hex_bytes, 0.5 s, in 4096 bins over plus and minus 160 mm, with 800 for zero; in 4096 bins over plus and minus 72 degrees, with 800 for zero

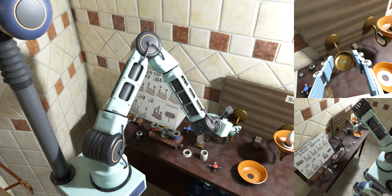R 341 778 788, 61 57 55, 67 0 -74, 56. Camera 991, -4 61 79, 100 6 0

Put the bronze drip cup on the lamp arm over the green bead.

AE77668A37BD806831A2A
